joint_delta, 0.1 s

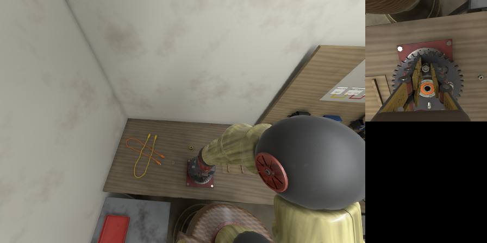R joints -38 -4 43 124 -1 17 -154, 284 195 138, 0 -1 -100, -21 98 -1, 18. Torso joints 295. Base. Camera 42 219 975, 53 20 -82, 35 -94 0

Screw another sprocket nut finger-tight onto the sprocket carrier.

R505500499500514500372482 B500500500
